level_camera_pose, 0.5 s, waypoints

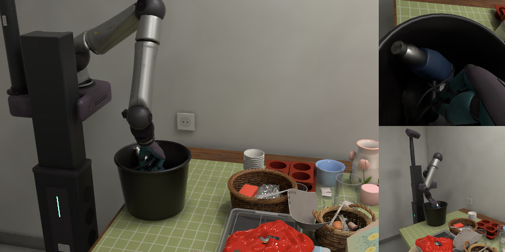R -169 710 1424, -38 92 -1, 72 31 62, 0, tips 14 43 124, 21 49 125, 6 47 125, -13 47 122, -27 49 109. Camera 865, -1 36 93, 100 2 0
R458678606462592499572531562000t500500500i500500500m500500500r500500500l500500500

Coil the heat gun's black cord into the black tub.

R454680603465593490515516598000t506539477i497477488m499490494
